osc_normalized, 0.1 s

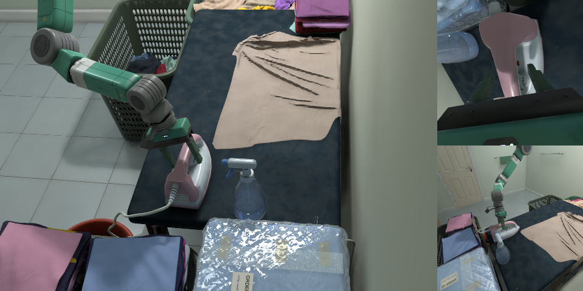R 384 -459 101, 33 -14 -93, -94 0 -34, 68. Camera 701 -1291 1081, -18 66 -73, 98 16 -10

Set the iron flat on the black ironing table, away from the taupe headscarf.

[-0.031, 0.015, 0.085, 0.000, 0.000, 0.000, -0.24]
